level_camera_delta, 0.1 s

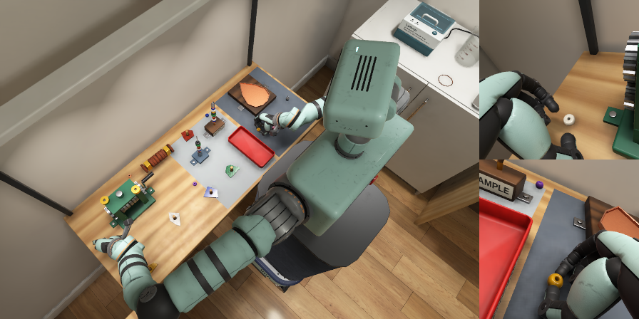R 115 1152 646, -31 93 -19, -53 0 85, 5, tips 15 25 90, 15 49 92, 6 37 59. L -395 1094 190, -7 91 41, 98 -1 18, 18, tips 14 -18 90, 14 -60 91, 6 -36 62. Base. Camera 1970, 3 91 41, 100 -3 0

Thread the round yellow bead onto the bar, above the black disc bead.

R500500500500500500498t500501500i500498500m500500501 L472515488500496501501t500500500i500500500m500500500 B500500500
